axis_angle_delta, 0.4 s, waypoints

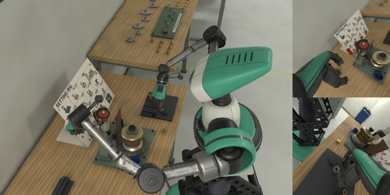R 254 -409 44, 0 0 -100, 26 97 0, 23, tips 16 21 106, 17 73 107, 6 44 74, -10 40 66, -21 39 60. L 584 60 342, -29 -7 -95, -71 69 17, 45, tips 15 -17 124, 23 -77 125, 6 -77 125, -10 -40 66, -21 -39 60. Base. Camera 350 922 1321, 0 -74 -67, -100 0 1

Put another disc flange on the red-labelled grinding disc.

right position: 0.1 -0.2 -3.8; gripper: 2.3; thumb: 0.0 0.0 0.0; index: 0.0 0.0 0.0; middle: 0.0 -0.1 0.0; ring: 0.0 0.0 0.0; little: 0.0 0.0 -0.1
left position: 0.0 0.0 0.0; gripper: 4.5; thumb: 0.0 0.0 0.0; index: 0.0 0.0 0.0; middle: 0.0 0.0 0.0; ring: 0.0 0.0 0.0; little: 0.0 0.0 0.0
base: 0.0 0.0 0.0
